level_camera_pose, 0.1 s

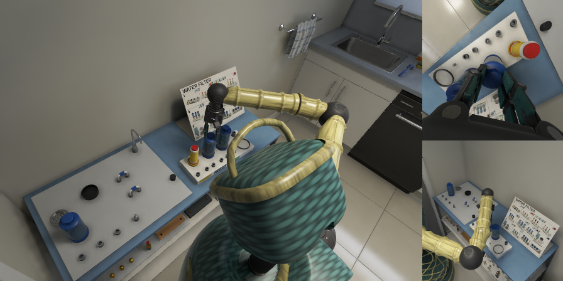R 93 799 782, 1 100 1, -99 0 17, 35. Camera 986, 8 73 67, 99 -11 0
R523700445501600501401500517035

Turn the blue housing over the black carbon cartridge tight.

R523700445500600500418500558022
